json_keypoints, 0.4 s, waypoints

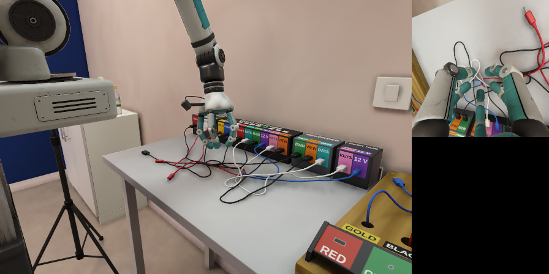R 457 -107 115, -12 -28 -95, 88 41 -23, 40, tips 0 -28 146, 26 -9 147, 16 23 147, -16 23 147, -27 -8 146. Base. Camera -31 -608 350, 62 72 -29, 75 -66 -3
{"arm": {"points": [471.9, -73.7, 228.9, 430.5, -119.4, 121.6, 483.5, -94.5, 107.5], "thumb": [0.0, -28.2, 146.3], "index": [26.3, -8.6, 146.9], "middle": [16.4, 22.6, 146.5], "ring": [-16.4, 22.8, 146.7], "little": [-26.7, -8.4, 146.2]}, "base": [0.0, 0.0, 0.000]}

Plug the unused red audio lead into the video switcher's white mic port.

{"arm": {"points": [462.5, -39.4, 224.3, 409.8, -96.2, 127.8, 445.3, -54.3, 102.7], "thumb": [0.0, -28.6, 146.3], "index": [26.4, -8.7, 146.9], "middle": [16.1, 23.2, 146.5], "ring": [-16.1, 23.2, 146.7], "little": [-26.8, -8.4, 146.2]}, "base": [0.2, 0.0, 0.001]}
